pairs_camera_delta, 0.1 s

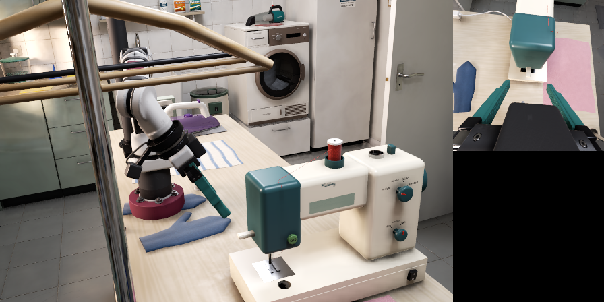R -20 93 805, 52 73 44, 31 32 -90, 80. Camera 1527, -6 -93 -36

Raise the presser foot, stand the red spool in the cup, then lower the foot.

position x=-1 y=-1 z=-1 rotation rx=+0.1 ry=-0.2 rz=+0.0
